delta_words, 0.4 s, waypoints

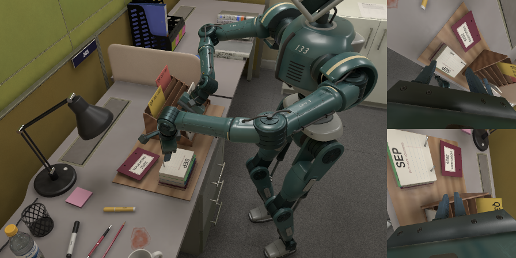R -83 874 1022, -63 76 -15, -77 -59 23, 13. L -118 818 804, -16 94 30, -22 -33 92, 70. Base. Camera 1047, -1 67 74, 100 2 0

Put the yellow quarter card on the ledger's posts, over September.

R left 62 up 41 away 85 tipnear 7 tipright 24 L right 0 B500500500
